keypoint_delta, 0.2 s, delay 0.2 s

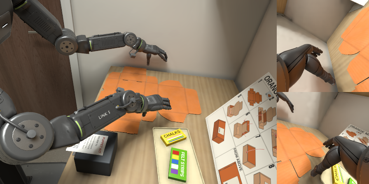R 103 516 578, 24 90 36, 86 -37 35, 81, tips 13 -10 103, 18 89 104, 3 90 105, -11 90 102, -24 88 86. L 137 502 946, 38 90 22, -92 37 9, 81, tips 13 10 103, 18 -89 104, 3 -90 105, -11 -90 102, -24 -88 86. Base. Camera 1442, 4 60 80, 100 -7 0

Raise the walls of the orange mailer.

R499549500501500499501500499t500500500i500500500m500500500r500500500l500500500 L508565504500499500500498500t500500500 B500500500
